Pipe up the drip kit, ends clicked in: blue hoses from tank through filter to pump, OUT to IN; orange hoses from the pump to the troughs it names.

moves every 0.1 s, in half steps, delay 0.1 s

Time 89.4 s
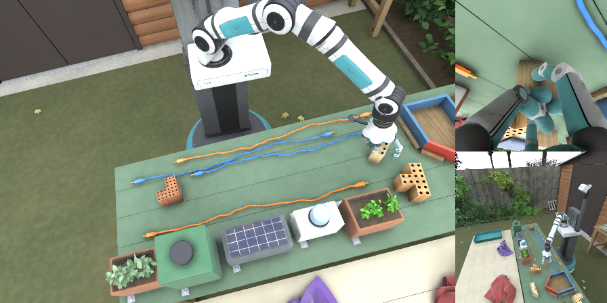C561 R613744377512599488599488501066t500530595i515496645m516522608r462555647l516504614e529639438

Ri509497502
Rr502496500
hold
hold
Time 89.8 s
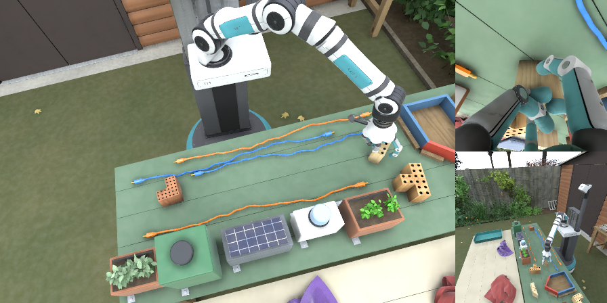C561 R613744377512599488599488501061t500530596i525492646m516522608r465548647l516504613e529639438

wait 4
R496476501
R496456501
R497444503
R497448503
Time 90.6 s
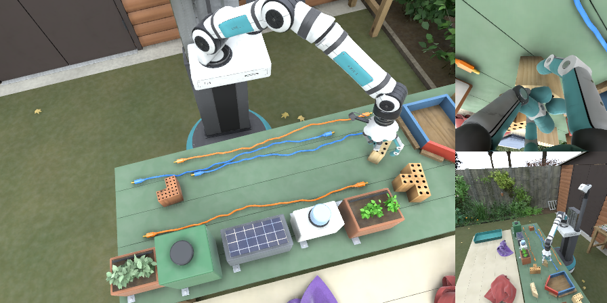C561 R613740377512599488599488501061t500530596i525492646m516522608r465548647l516504614e528637438

R499466501
R499488501
hold
hold
